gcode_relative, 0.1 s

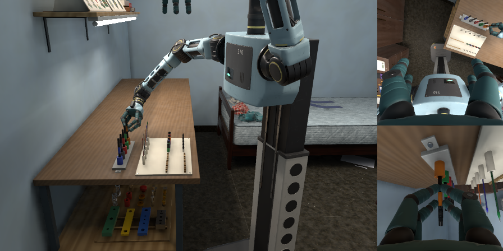R 462 -431 86, 46 66 -59, -81 58 1, 0, tips 19 -7 130, 19 7 130, -19 11 132, -19 -11 132. L 348 17 620, 0 0 -100, 0 -100 0, 112, tips 19 66 131, 19 -66 131, -19 -66 131, -19 66 131. Base. Camera 635 983 614, -30 -89 -35, -95 32 0

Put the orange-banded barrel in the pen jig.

G4 P0
